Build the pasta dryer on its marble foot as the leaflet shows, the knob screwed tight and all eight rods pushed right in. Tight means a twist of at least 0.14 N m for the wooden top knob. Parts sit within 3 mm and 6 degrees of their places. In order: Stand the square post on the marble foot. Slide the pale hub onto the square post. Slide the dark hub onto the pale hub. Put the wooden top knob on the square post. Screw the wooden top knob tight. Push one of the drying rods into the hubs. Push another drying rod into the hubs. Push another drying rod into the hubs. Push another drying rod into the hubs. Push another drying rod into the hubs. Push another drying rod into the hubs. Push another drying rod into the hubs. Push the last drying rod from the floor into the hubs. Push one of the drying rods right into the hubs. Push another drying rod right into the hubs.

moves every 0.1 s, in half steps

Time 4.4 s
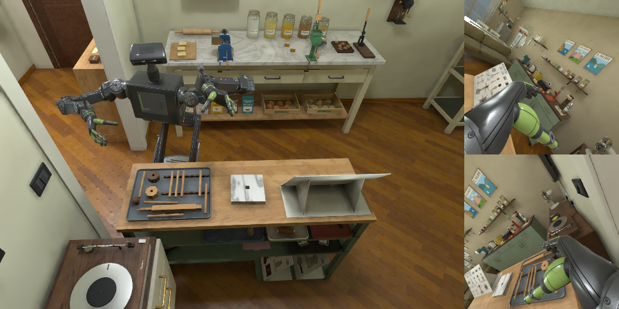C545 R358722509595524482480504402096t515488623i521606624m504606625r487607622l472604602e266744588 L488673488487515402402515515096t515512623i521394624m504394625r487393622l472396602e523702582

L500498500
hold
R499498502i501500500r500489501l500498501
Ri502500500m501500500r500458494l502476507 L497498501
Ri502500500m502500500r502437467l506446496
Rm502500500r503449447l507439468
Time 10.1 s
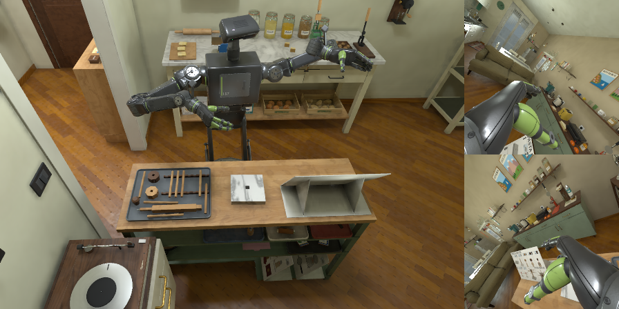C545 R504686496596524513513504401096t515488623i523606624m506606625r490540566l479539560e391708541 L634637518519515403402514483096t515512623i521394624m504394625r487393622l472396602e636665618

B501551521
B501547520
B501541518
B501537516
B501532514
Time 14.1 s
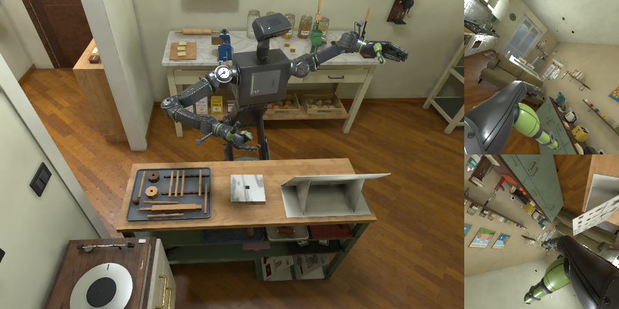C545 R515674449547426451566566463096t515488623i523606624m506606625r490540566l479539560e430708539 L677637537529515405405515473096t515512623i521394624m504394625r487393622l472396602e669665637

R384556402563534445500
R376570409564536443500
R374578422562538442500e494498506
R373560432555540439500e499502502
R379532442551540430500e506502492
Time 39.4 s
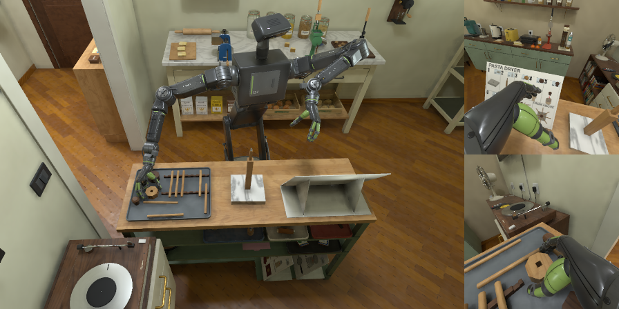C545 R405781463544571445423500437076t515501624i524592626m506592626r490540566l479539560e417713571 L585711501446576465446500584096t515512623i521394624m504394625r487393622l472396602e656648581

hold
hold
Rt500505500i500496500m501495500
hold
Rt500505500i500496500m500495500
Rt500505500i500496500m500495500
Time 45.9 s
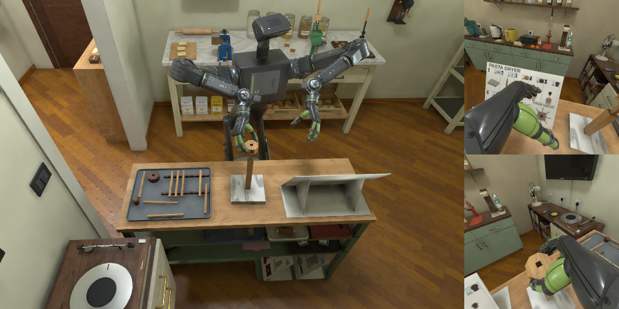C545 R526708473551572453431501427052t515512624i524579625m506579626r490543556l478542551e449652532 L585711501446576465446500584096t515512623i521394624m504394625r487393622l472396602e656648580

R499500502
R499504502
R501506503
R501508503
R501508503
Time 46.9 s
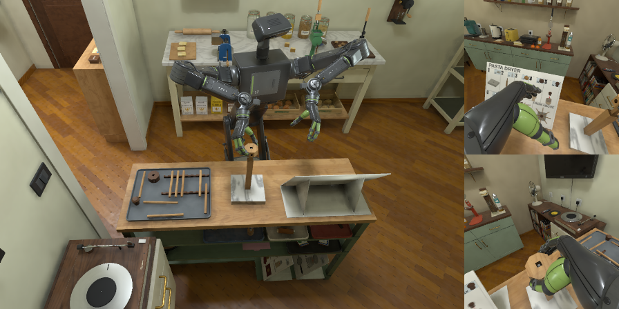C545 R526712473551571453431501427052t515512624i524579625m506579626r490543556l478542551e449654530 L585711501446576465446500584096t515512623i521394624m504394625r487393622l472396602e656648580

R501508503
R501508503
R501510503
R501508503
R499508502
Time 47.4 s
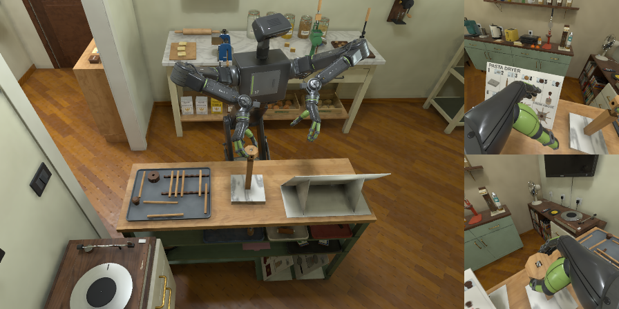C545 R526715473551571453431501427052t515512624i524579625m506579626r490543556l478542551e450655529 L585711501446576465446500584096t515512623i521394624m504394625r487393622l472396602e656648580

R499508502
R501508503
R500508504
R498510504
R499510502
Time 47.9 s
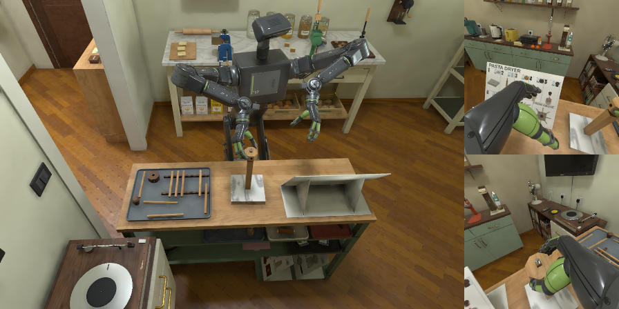C545 R526719473551571453431501427052t515512624i524579625m506579626r490543556l478542551e450656528 L585711501446576465446500584096t515512623i521394624m504394625r487393622l472396602e656648580

R499508502
R501508503
R501508503
R501508503
R499508502
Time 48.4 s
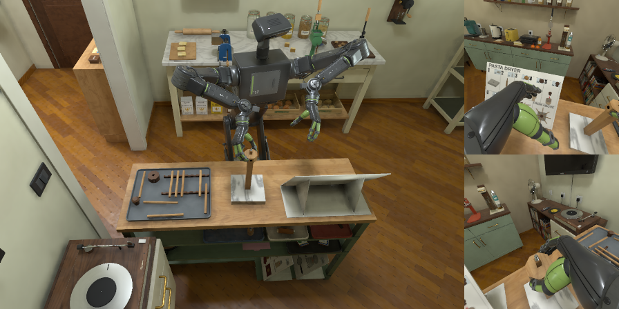C545 R526722473551571453431501427052t515512624i524579625m506579626r490543556l478542551e451658526 L585711501446576465446500584096t515512623i521394624m504394625r487393622l472396602e656648580

R499508502
R501508503
R501508503
R499508502
R498506504
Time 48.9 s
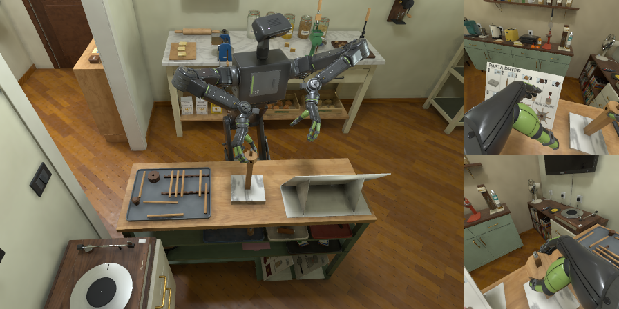C545 R526724473552571452431501427052t515512624i524579625m506579625r490543556l478542551e452659525 L585711501446576465446500584096t515512623i521394624m504394625r487393622l472396602e656648580

R499498502500500500500
hold
hold
hold
R500498504
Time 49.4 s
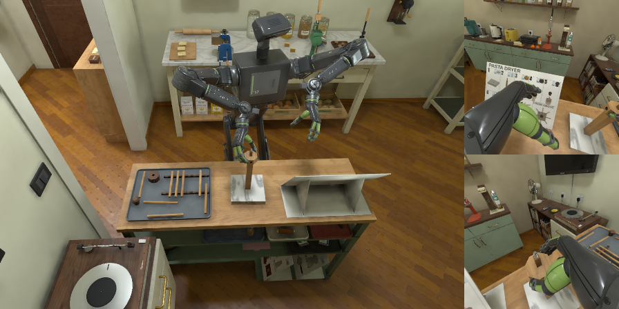C545 R526724472552571452431501427052t515512624i524579626m506579626r490543556l478542551e452659525 L585711501446576465446500584096t515512623i521394624m504394625r487393622l472396602e656648580

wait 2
Rt501524496i498488498m500488497
Rt500508499i499496499m500496499
Rt500499500i500501500m500501500
Rt500497500i501503500m500503500
Rt500496500i500505500m500505500
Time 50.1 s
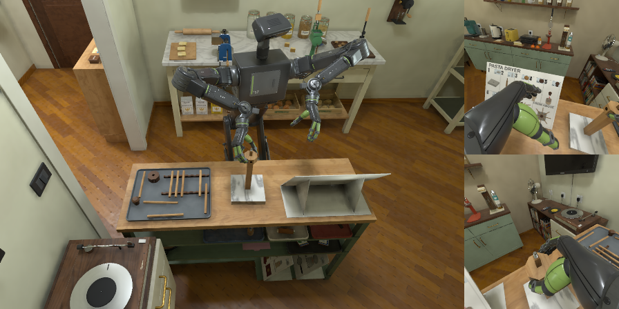C545 R526724473552571452431501427058t515509624i524581625m506581626r490543556l478542551e452659525 L585711501446576465446500584096t515512623i521394624m504394625r487393622l472396602e656648580

Rt500489500i500514500m500514500r500498504l500499504
Rt500491500i500511500m500511500r500499504l500499503
Rt500495500i500506500r500498507l501498506
Rr500499504l500500503
Rt500501500r500500503l500501503
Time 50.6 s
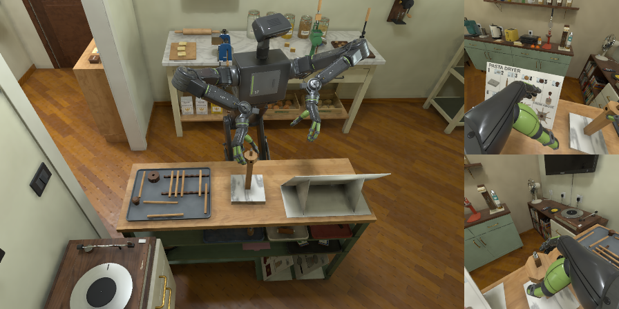C545 R526724473552571452431501427077t515500624i524592626m506593626r490541563l478540557e452659525 L585711501446576465446500584096t515512623i521394624m504394625r487393622l472396602e656648580

Rr500500502l500500502
R497494505r500500502
R494490508r500500502
R488482514r500500502l501500501
R479474518l501500501
R463476523502506501500r500499501
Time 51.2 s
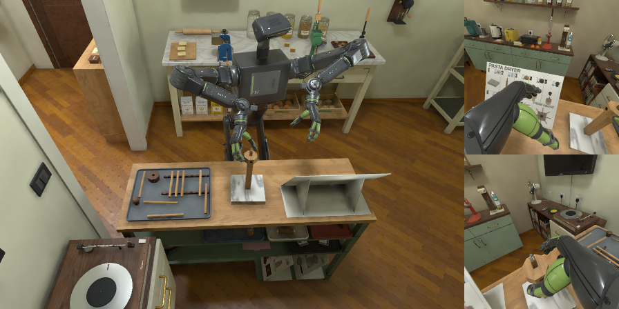C545 R524720475552571452431501427077t515501624i524592626m506593626r490541566l479540559e448658529 L585711501446576465446500584096t515512623i521394624m504394625r487393622l472396602e656648580

R447486524502512501500l500499501
R431504520502520501500
R417522515504528500500
R411532514504532500500
R407536514504532502500
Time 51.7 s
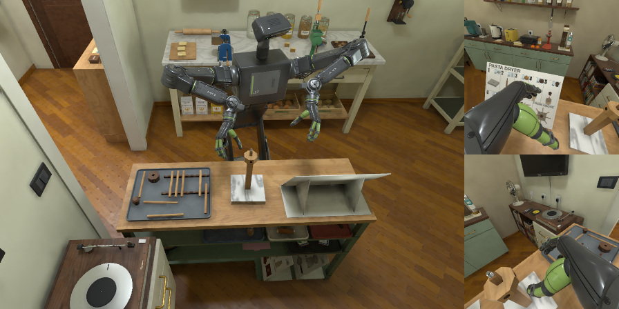C545 R503723480541573445418503443077t515501624i524592626m506593626r490540566l478539560e436663537 L585711501446576465446500584096t515512623i521394624m504394625r487393622l472396602e656648580

R407536514504532502500
R408536512504534500500
R408536512504534502500
R408536512505534503500
R408536512505534503500
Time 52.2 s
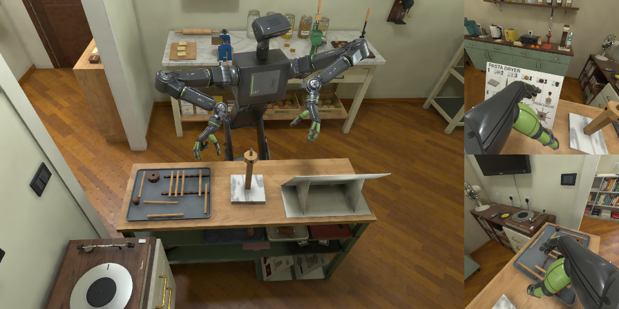C545 R476734482521576438404504472077t515501624i524592626m506593626r490540566l478539560e424676547 L585711501446576465446500584096t515512623i521394624m504394625r487393622l472396602e656648580

R408536512504534502500
R408536512504534502500
R407536514504534502500
R408536512504534502500
R408534512504534502500
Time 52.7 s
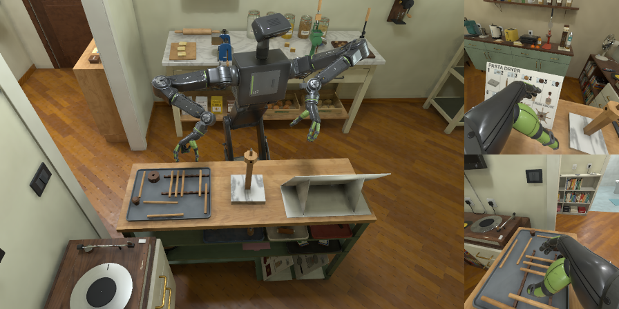C545 R449745485501578438400504504077t515501624i524592626m506593626r490540566l478539560e417691560 L585711501446576465446500584096t515512623i521394624m504394625r487393622l472396602e656648580

R408534512504534502500
R408536510504534502500
R408536510505534503500e496516516
R406534511505534503500e498504508
R408534510504532502500
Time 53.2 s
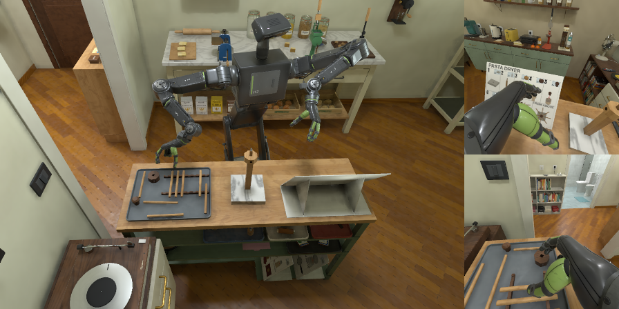C545 R422756488480581444407502536077t515501624i524592626m506593626r490540566l478539560e415700567 L585711501446576465446500584096t515512623i521394624m504394625r487393622l472396602e656648580

R416536510504530502500
R439530508502524501500
R463524505502514501500e505484482
R475524505502510501500e503496486 Le500498500
R479522505500508500500e504520497
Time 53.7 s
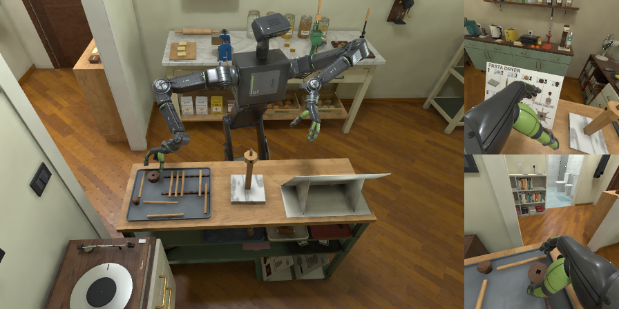C545 R406765490470582451415500553077t515501624i524592626m506593626r490540566l478539560e416698564 L585711501446576465446500584096t515512623i521394624m504394625r487393622l472396602e656648580

R487522502500506500500e502542508
R498520504e504542505
R504508502e503524504
hold
hold
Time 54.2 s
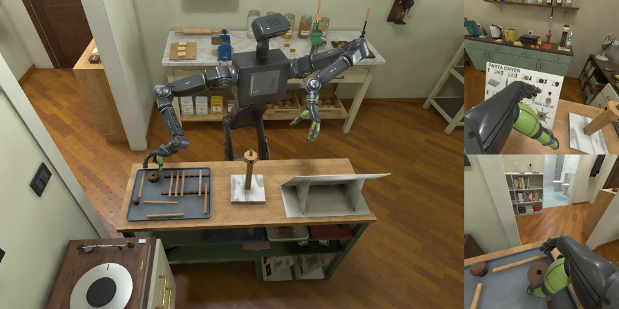C545 R404769490469582452417500555077t515501624i524592626m506593626r490540566l478539560e417705565 L585711501446577465446500584096t515512623i521394624m504394625r487393622l472396602e656648580

R498508504
R496522503
R499532502e509548509
R502534501e511556513
R503532504499500502500e513556514
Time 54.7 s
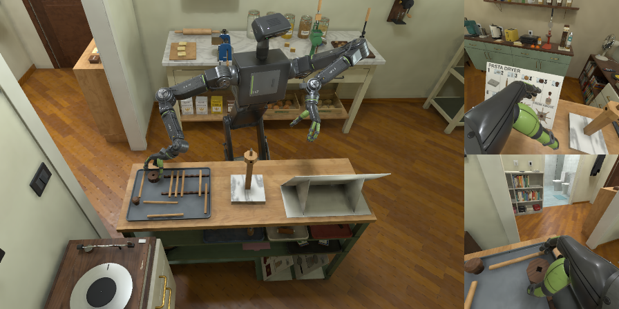C545 R403776490469582452417500555077t515501624i524592626m506593626r490540566l478539560e418714566 L585711501446577465446500584096t515512623i521394624m504394625r487393622l472396602e656648580

R503526504e513548514
R501518503e512538511
R501508503e508522506
R501502503e504512505
hold
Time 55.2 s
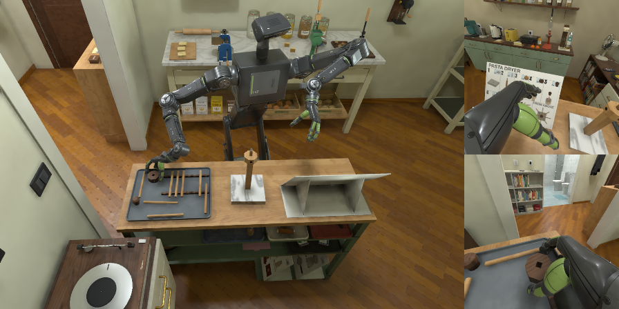C545 R403781490468582452417500555077t515501624i524592626m506593626r490540566l478539560e421723569 L585711501446576465446500584096t515512623i521394624m504394625r487393622l472396602e656648580

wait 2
Rt500505500i500496500m500495500
hold
Ri500496500m500495500
Rt500504500i500495500m500495500
Rt500504500m500495500
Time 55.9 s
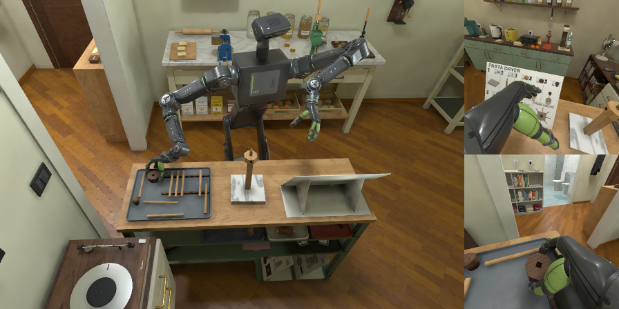C545 R403781490468582452417500555066t515506624i524587626m506587626r490540566l478539560e421723569 L585711501446576465446500584096t515512623i521394624m504394625r487393622l472396602e656648580

Rt500504500i500495500m500495500
Rt500504500i500495500m500495500
Rt500504500i500495500m500495500
Rt500504500i500495500m500495500
Rt499500500i500499500m500499500
Rt500512499i499495499m500495498r500500499l501500499
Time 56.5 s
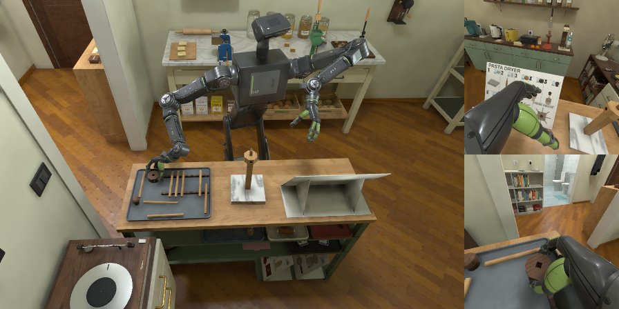C545 R403781490468582452417500555056t515509625i524580626m506580626r490540566l478539560e421723569 L585711501446576465446500584096t515512623i521394624m504394625r487393622l472396602e656648580

Rt501524497i499490499m500490497r500500497l501500497
Rt502532494i499486498m499486496
Rr500500497l501500497
R502492501t503532493i499484497m499484496r500500497l501501497
R502484501e500502504
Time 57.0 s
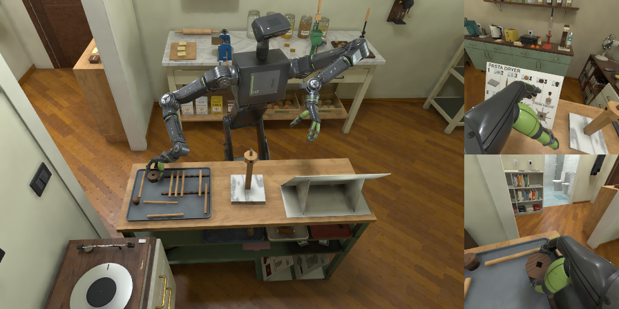C545 R403781490468582452417500555052t515512624i524580625m506579625r490540562l479539556e421723569 L585711501446576465446500584096t515512623i521394624m504394625r487393622l472396602e656648580

R502470501r500500497l500500498e498502508
R503454504500498500500m500484496r500501497l500500498e494490508
R510444503500494500500e489478508
R523440499500488500500e487470507
R539446498500480500500r500501498l500501498
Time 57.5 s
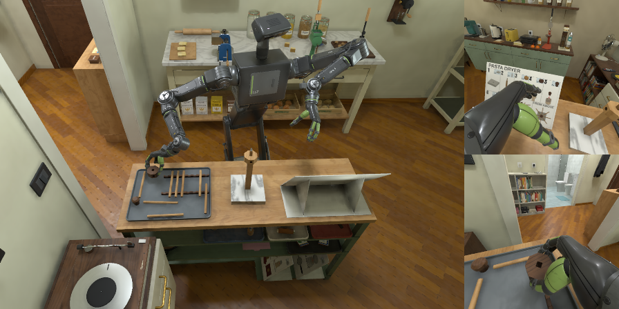C545 R406769489471582451414500551052t515512624i524579625m506579625r490541559l479540553e419719571 L585711501446576465446500584096t515512623i521394624m504394625r487393622l472396602e656648580

R554448497500472500500
R564454495500468500500
R567454493500464500500r500501499l500501499
R569454494500464500500
R569454494498464499500e494486506
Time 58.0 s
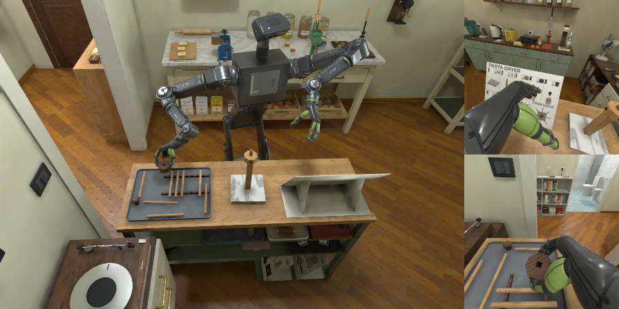C545 R421758487485582445403500526052t515512624i524579625m506579625r490542557l478541551e417714574 L585711501446576465446500584096t515512623i521394624m504394625r487393622l472396602e656648580

R570456492498464499500r499501499
R570456492500464500500
R568454491500464500500
R568454491501462498500
R569454494501462498500
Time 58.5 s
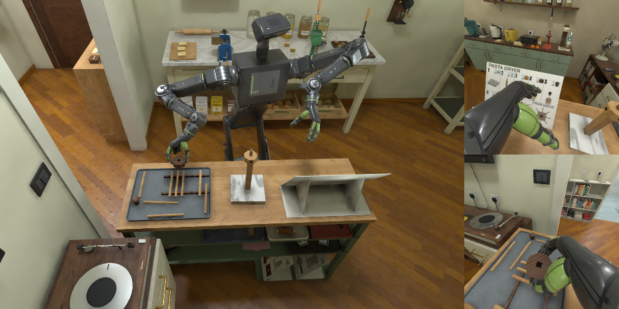C545 R443745484507582443401500487052t515512624i524579625m506579625r489543556l478541551e416711573 L585711501446576465446500584096t515512623i521394624m504394625r487393622l472396602e656648580

R569454494498464499500e498480487
R570456492498464499500
R570456492500464500500
R570454492500464500500
R570454492501464498500
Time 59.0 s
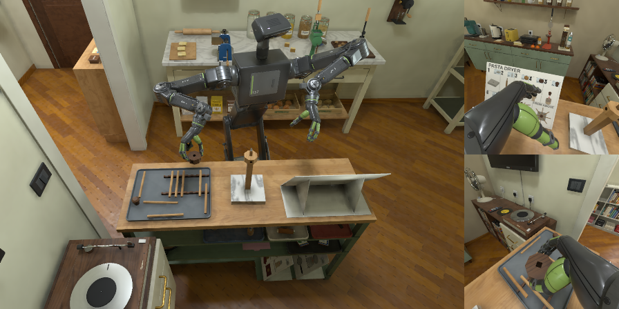C545 R461734482524582448410500457052t515512624i524579625m506579625r489543556l478541551e416704567 L585711500446577465446500584096t515512623i521394624m504394625r487393622l472396602e656648580

R570454492499464497500
R570454492498462499500
R568454491500462500500
R569454489500464500500
R571454490499464497500
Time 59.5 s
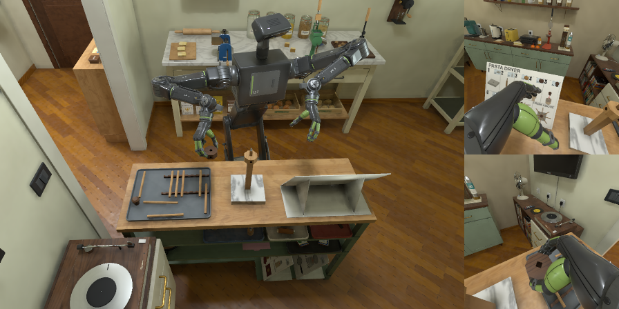C545 R483721479542582462432500426052t515512624i524579625m506579625r489543556l478541551e417689560 L585711501446577465446500584096t515512623i521394624m504394625r487393622l472396602e656648580

R571454490499464497500
R569454489500464500500
R569454489500464500500e524440472
R571454490498462499500
R571456490499462497500
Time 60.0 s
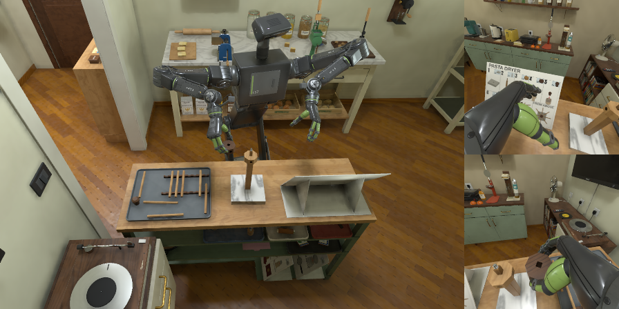C545 R503709476553582479462500407052t515512624i524579625m506579625r489543556l478541551e423671552 L585711501446576465446500584096t515512623i521394624m504394625r487393622l472396602e656648580

R569454489501464498500
R569454489500464500500
R567458488498466499500
R561470492498470499500
R546486495498476499500
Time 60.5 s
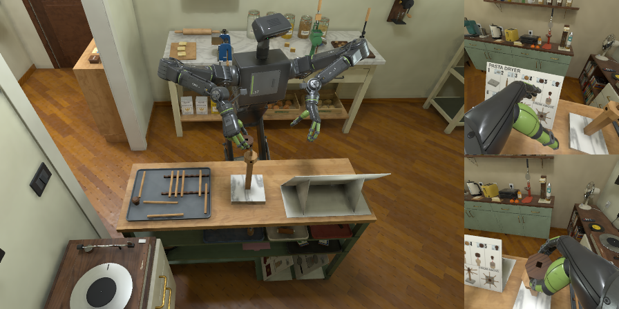C545 R522699473557582497495500400052t515512624i524579625m506579625r489543556l478541551e433658544 L585711501446576465446500584096t515512623i521394624m504394625r487393622l472396602e656648580

R527506496501486498500
R512516499501494498500
R504518502
R500512504
hold
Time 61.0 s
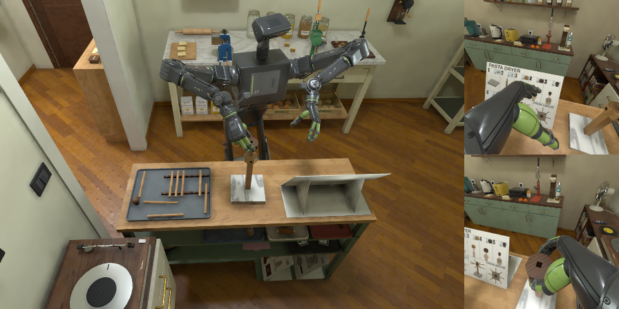C545 R526702472558582502502501400052t515512624i524579625m506579625r489543556l478541551e435658542 L585711501446576465446500584096t515512623i521394624m504394625r487393622l472396602e656648580

R501498503
hold
hold
R504506502497498501500
R506512501
R504516502500498500500
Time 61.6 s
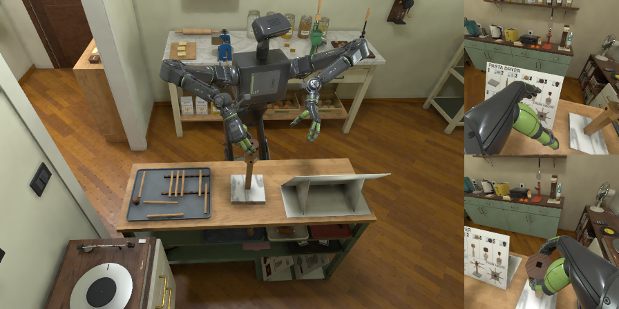C545 R526705472557582501503500400052t515512624i524579625m506579625r489543556l478541551e435658541 L585711501446576465446500584096t515512623i521394624m504394625r487393622l472396602e656648580

R501516503
hold
R501500503
hold
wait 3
R500500504500502500500
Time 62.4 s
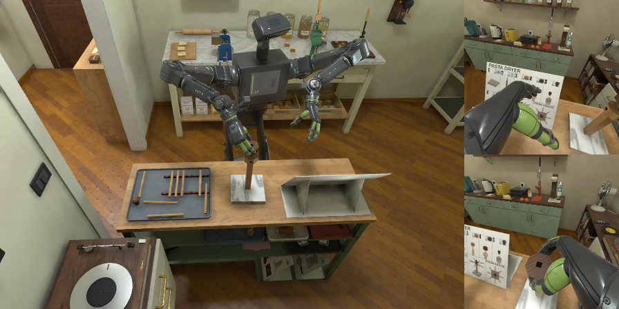C545 R526707472558582502503500400052t515512624i524579625m506579625r489543556l478541551e435659540 L585711501446576465446500584096t515512623i521394624m504394625r487393622l472396602e656648580

R500504504
R501508503
R501508503
R503508504
R503508504
